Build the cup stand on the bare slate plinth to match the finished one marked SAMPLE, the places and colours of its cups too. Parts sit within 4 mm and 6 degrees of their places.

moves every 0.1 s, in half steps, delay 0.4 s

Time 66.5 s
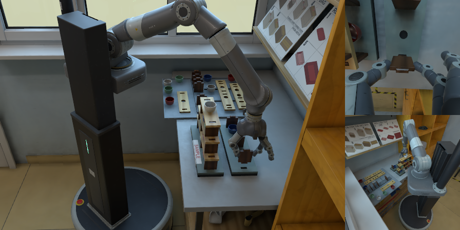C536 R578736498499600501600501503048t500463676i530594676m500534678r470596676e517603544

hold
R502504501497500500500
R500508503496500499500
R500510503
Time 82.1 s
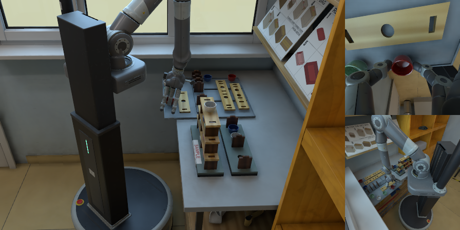C536 R501750626479598504485501401043t500466676i530625657m500532678r470621660e504584620

R526462490500494500500t500510498i500492506m500485496r500492506
R545444482500490500500i500492506r500492506
R561430475500486500500i500492506r500492505
R573420469500484500500i500492505r500494504
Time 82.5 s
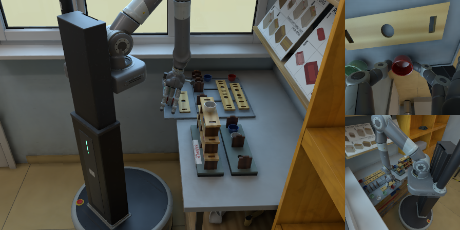C536 R502749626479598504485501401041t500467675i530619662m500530677r470618663e503583621

R578414460499482502500i500493505r500498501e465462467
R580418451499480502500i500496502r500496502
R584426444497480500500i500496502
R585436435497480500500i500501499r500496502
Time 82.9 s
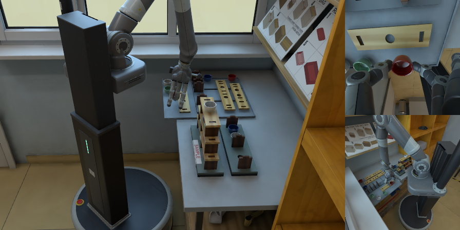C536 R513736621480598503494501400040t500467676i530611668m500530677r470608670e493573618

R584446427500476500500r500496502
R585460417500474500500r500496502
R583472410499476502500
R576486405499476502500r500496502
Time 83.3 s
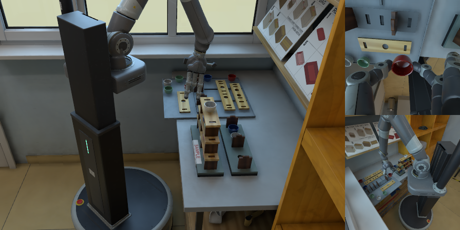C536 R531718610480598499509501400040t500467676i530601675m500530677r470603673e490568610

R572498401498474499500
R565508396498472499500
R562514394498472499500
R556518391498472499500
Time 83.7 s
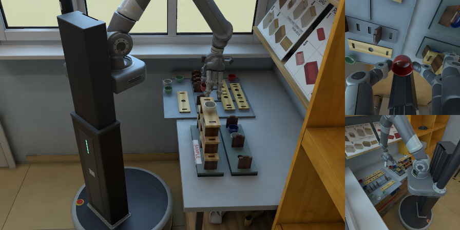C536 R549710591479598495528501404040t500467676i530603673m500530677r470599674e497571603

R551520389498472499500
R545522387500472497500
R542524387500470497500
R535530387498468499500e530536434
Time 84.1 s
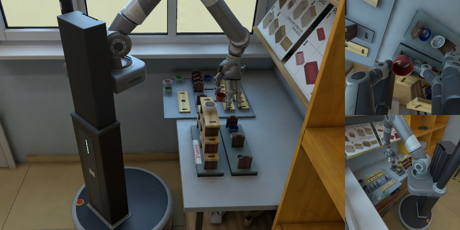C536 R564712568481598491548501412040t500467676i530603673m500530677r470597676e508579594

R528538389498466499500
R521550394500464497500
R514562406500464497500
R504574431500472497500
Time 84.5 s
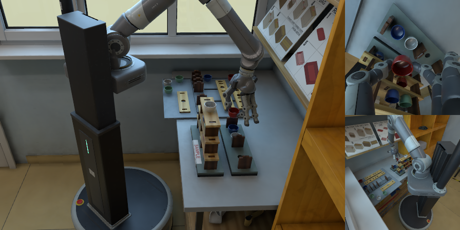C536 R574717542483598487567501425040t500467676i530603673m500530677r470597676e517587580

R501578460500480497500
R499568482497488497500
R501552496
R500528503
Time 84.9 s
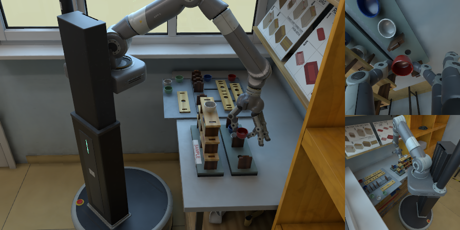C536 R578729520487598483584502446040t500467676i530603673m500530677r470597676e523598567

hold
hold
hold
hold
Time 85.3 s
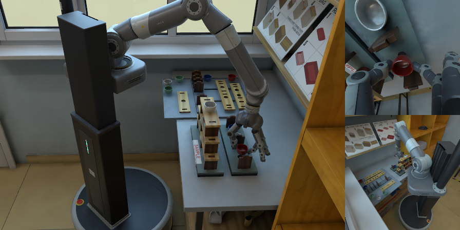C536 R578743515489598482588501452040t500467676i530603673m500530677r470597676e526605564

R502500501
hold
hold
hold
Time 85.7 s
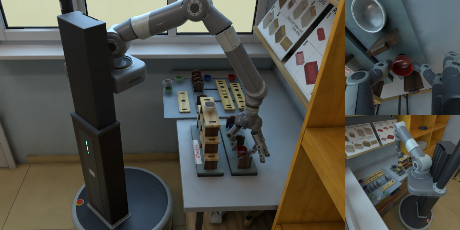C536 R578743516489598481588500452040t500467676i530603673m500530677r470597676e526605564

R497502500506500499500
R497506500508500499500
R497508497
R497512500
R499512502
R500510500
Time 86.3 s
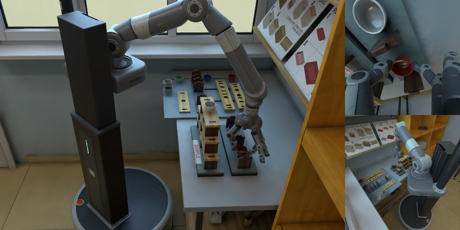C536 R578744516490598485588502452040t500467676i530603673m500530677r470597676e525605562

R500510500
R500508500
hold
hold
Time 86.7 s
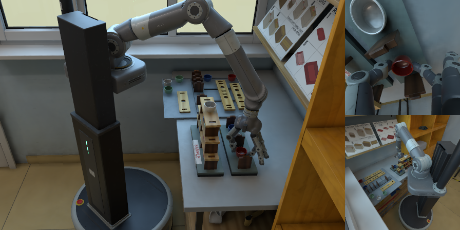C536 R578747516490598485588502452040t500467676i530603673m500530677r470597676e526607561

hold
hold
Rt500508498m500488497r500499500
Rt500503499i500502499m500495499
R500500503t500499500i500501500m500501500r500501500
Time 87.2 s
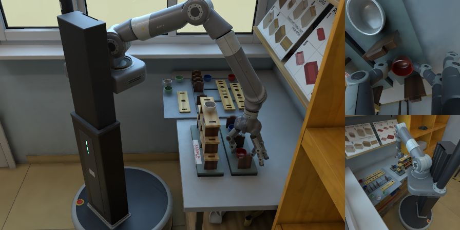C536 R578747516490598485588502452040t500467676i530603673m500530677r470596676e526607561

Rt500498500m500502500r500501500
R500500500t500497500m500503500
R500496500t500496500i500499500m500503500
R500478500t500491500i500509494m500508500r500511494
R499456502i500514490r500519488
R498438509502500501500t500494500i500515490r500520487
R499430520503498500500t500499500i500512491m500501500r500517488
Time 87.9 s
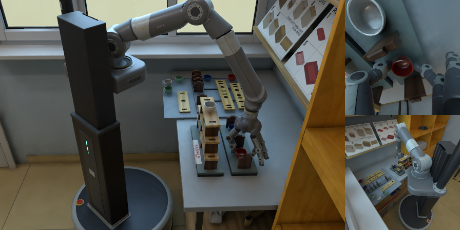C536 R578747516490598485588502452046t500464676i530603673m500533678r470597676e526607561

R502438542503494500500t500501500i500509492r500511491
R502452568503492500500i500506494
R500468592503490500500r500504497
R502480609503488500500i500505496
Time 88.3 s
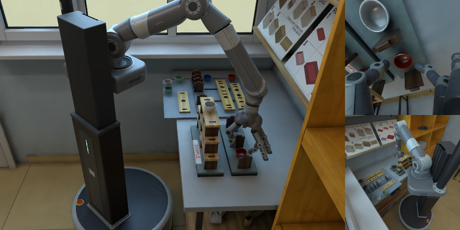C536 R578737517490598486588502452060t500457676i530616664m500540678r470615665e522598564

R501492617504486498500i500505496
R501502617504486498500
R501510617506486499500i500504496
R502512619506486499500i500502498
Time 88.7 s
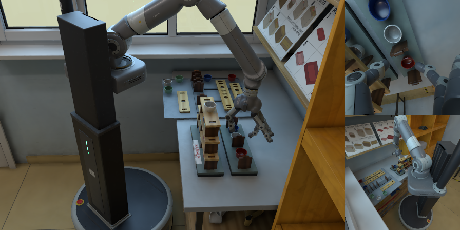C536 R578727534492599487591502459058t500458676i530619662m500540678r470624657e517589573

R503512618504488498500
R500512618504488498500
R501514617506486499500
R501516617506486499500
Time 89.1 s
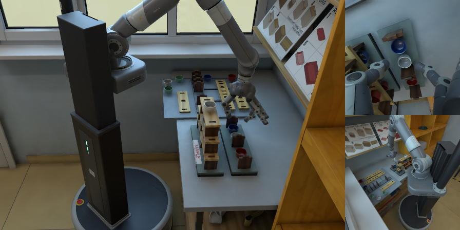C536 R578728561495599490595501469058t500458676i530624658m500540678r470625657e516586584

R503518618506486499500e504510539
R503520618505486497500e506514538
R503522615505486497500
R500524615506486499500
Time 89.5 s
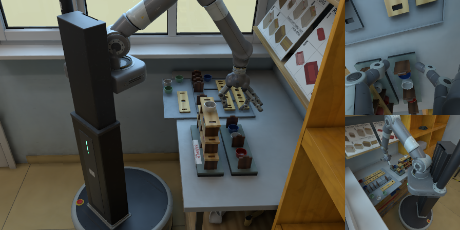C536 R579731587497600492598501479058t500458676i530625657m500540678r470625657e516587595

R501524617506486499500
R502526612506486499500
R501524604504488498500
R501524591504490498500
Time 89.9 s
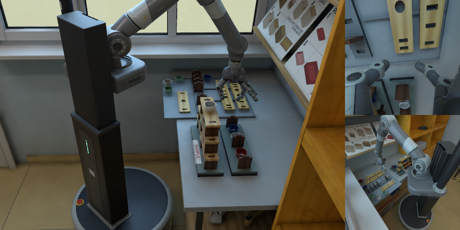C536 R579736613499600496599501490058t500458676i530625657m500540678r470625657e517592605

R502518571504492498500
R502512548504494498500
R500506526
hold
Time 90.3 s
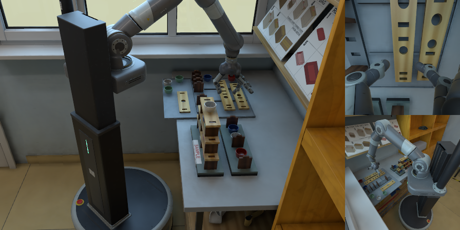C536 R579741638499600498600501500058t500458676i530625657m500540678r470625657e519599616

hold
hold
hold
hold
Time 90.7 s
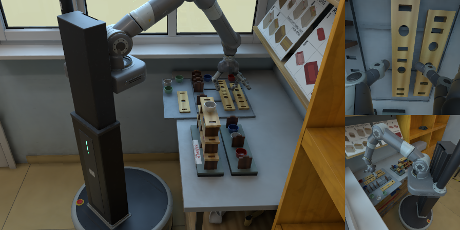C536 R579744647500600500600500503058t500458676i530625657m500540678r470625657e519601619

R500500497
hold
hold
hold
R500512500
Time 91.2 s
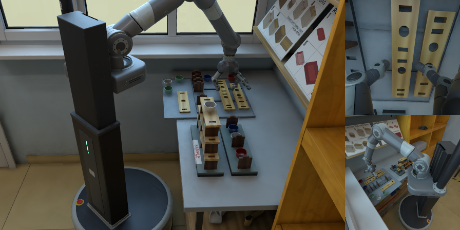C536 R579744647500600501600500503058t500458676i530625657m500540678r470625657e519601618

R500524500
R500526500499500502500
R502520501
R500516500
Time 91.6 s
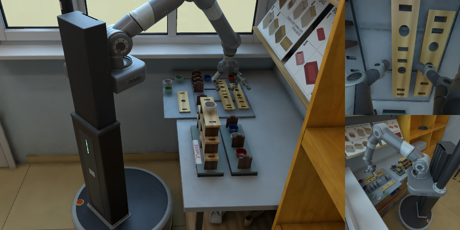C536 R579745646500600501600500503058t500458676i530625657m500540678r470625657e520602618

R500510500
R500506500
R500502500
Rm500500501
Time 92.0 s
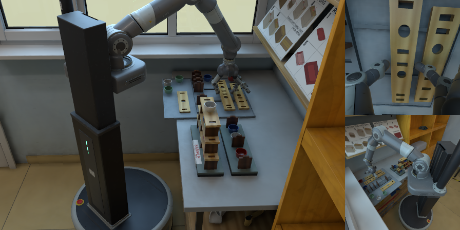C536 R579750647499600500600501503058t500458676i530625657m500540678r470625657e521606619

Rt500504500m500497501
Rt500505500m500496500
Rm500495500
Rt500501500m500499500
Rt500509498i500497503m500484496r500497503
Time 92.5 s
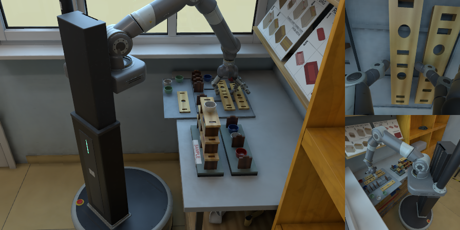C536 R580750646500600500600500503056t500459676i530625657m500538678r470625657e521606620

Rt500520495i500493506m500469490r500494506
Rt500527492m500459484r500493506
Rt500522494i500492506m500468489r500492506
R497506500i500492506m500478492r500492506
R497504500t500517495i500492506m500476492r500492506
Rt500518495i500492505m500475491r500492505
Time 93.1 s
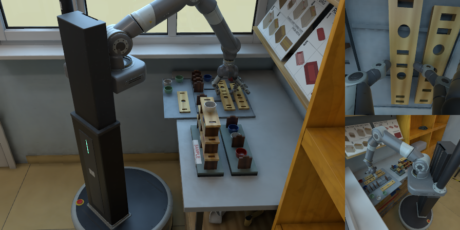C536 R580750647500600500600500503043t500464675i530621660m500530676r470621660e521605619

R497502500t500519494i500492505m500474490r500492505
R498500499i500493504m500473489
R500500500t500520493i500492504m500471488r500493504
R500498500
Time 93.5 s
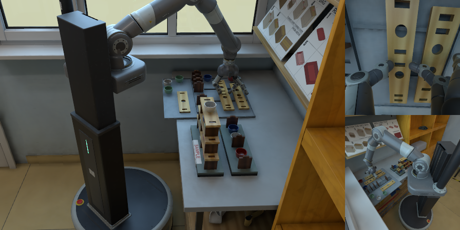C536 R580749647500600500600500503033t500469674i530612667m500525676r470612667e521605619

R500496500t500521493i500493503m500469487r500494503
R500496500i500494503m500469486r500495502
hold
Ri500497502r500495502
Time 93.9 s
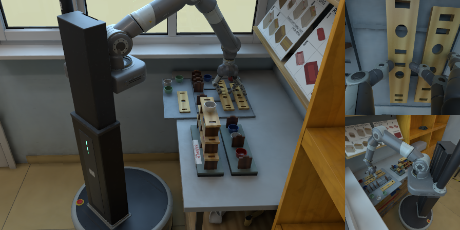C536 R580749647500600500600500503033t500469674i530602672m500525676r470604672e521605619

hold
hold
R501484486
R502470468
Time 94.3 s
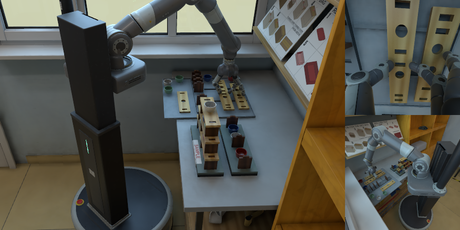C536 R580749647500600500600500503033t500469675i530596676m500525676r470597675e521605619

R504456447
R504446431
R506440415
R507440405
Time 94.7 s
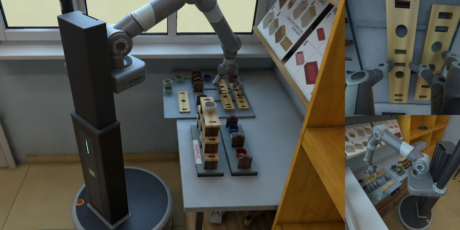C536 R580746643500600500600500503033t500469675i530595676m500525676r470595676e520602617

R507442398
R509448397
R508458394
R508466391
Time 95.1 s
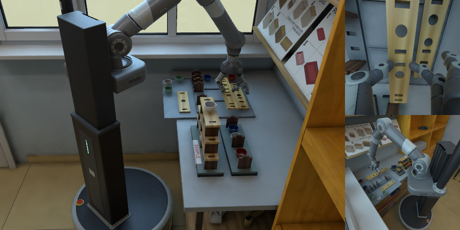C536 R581733625500600500600500503034t500468675i530595676m500525676r470595676e517591605

R508478388499502502500
R512486386
R510496385
R507502385
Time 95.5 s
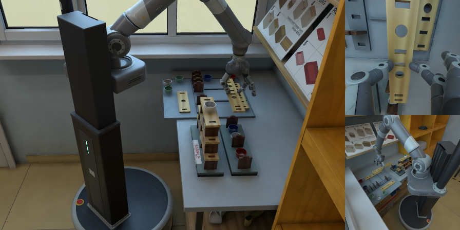C536 R583723601500600500600500503034t500468675i530595676m500525676r470595676e514584592

R507506385
R510506385
R510506385e506518435
R509508387
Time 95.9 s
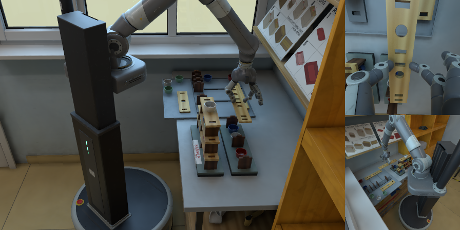C536 R585722576499600500600501503034t500468675i530595676m500525676r470595676e514584580

R509510397
R507510411
R505506433
R503504451498502499500
